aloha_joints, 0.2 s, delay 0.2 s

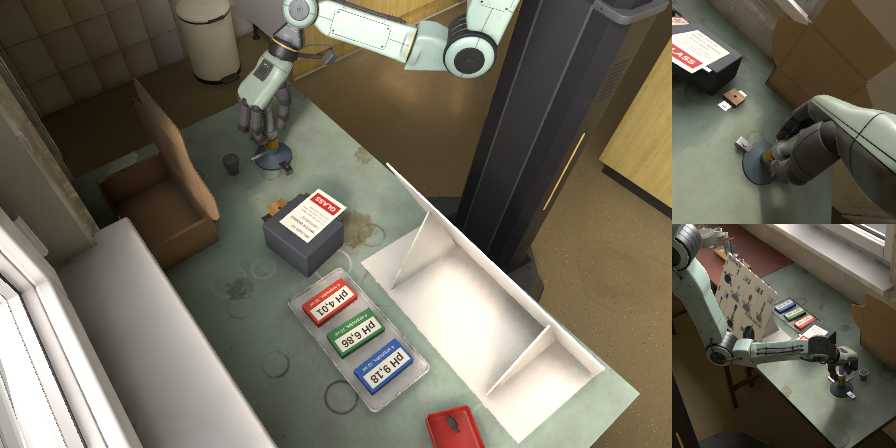R joints 40 3 100 29 -80 -53, 505 -212 87, 1 -1 -100, 97 24 1, 37, tips 20 28 148, 31 84 150, 9 84 150, -14 48 79. Torso joints 732. Camera 782 594 855, -29 -52 -80, -87 49 0
[0.696, 0.059, 1.749, 0.513, -1.402, -0.924, 0.32, 0.020, 0.028, 0.148, 0.031, 0.084, 0.150, 0.009, 0.084, 0.150, -0.014, 0.048, 0.079, 0.732]

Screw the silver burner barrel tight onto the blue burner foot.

[0.722, 0.268, 1.478, 0.656, -1.744, -1.514, 0.32, 0.020, 0.028, 0.148, 0.031, 0.084, 0.150, 0.009, 0.084, 0.150, -0.014, 0.048, 0.079, 0.732]
